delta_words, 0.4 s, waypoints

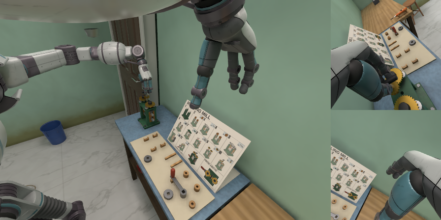R 121 155 303, 0 100 0, 83 0 55, 119, tips 21 -14 152, 30 130 154, 6 130 155. L -134 449 913, 0 100 -1, -53 1 85, 7, tips 22 -45 153, 34 -72 154, 9 -72 154. Camera 721, -1 56 83, 100 1 0

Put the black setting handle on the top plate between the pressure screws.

R right 0t500500500i500500500m500500500 L down 10 near 1 tipaway 0 close 7t502476491i498513495m499512495
